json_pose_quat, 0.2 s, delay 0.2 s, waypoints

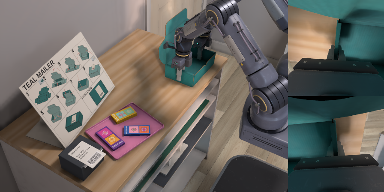R 510 -186 20, 1 0 -100, 0 -100 0, 9. L 506 40 31, 0 6 -100, 0 -100 -6, 11. Base. Camera -83 1233 1040, 42 -63 -65, -83 -55 0
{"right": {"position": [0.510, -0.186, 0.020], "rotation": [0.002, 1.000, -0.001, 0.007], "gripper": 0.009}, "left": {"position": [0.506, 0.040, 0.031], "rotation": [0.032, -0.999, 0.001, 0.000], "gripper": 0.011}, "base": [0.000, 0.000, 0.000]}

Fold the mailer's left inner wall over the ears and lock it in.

{"right": {"position": [0.506, -0.184, 0.005], "rotation": [0.000, 1.000, 0.002, 0.003], "gripper": 0.000}, "left": {"position": [0.506, 0.040, 0.023], "rotation": [0.006, -1.000, 0.001, 0.001], "gripper": 0.008}}
